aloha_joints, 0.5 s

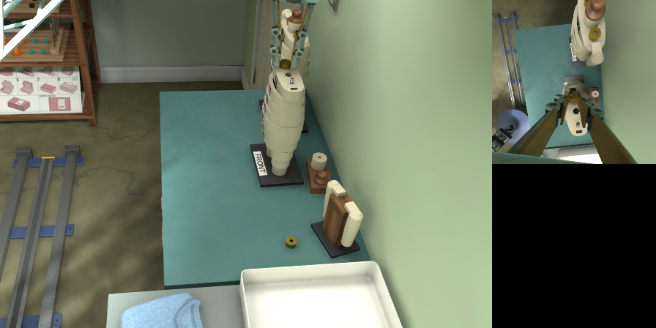R joints 6 53 52 0 76 -43, 1036 -109 328, 0 0 -100, 60 -80 0, 26. Torso joints 152. Base. Camera 86 -809 1010, 57 48 -66, 68 -73 7
[0.109, 0.920, 0.899, 0.002, 1.319, -0.753, 0.15, 0.152, 0.000, 0.000, 0.000]

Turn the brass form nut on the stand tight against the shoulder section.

[0.108, 0.920, 0.900, -0.001, 1.318, 0.071, 0.08, 0.152, 0.000, 0.000, 0.000]
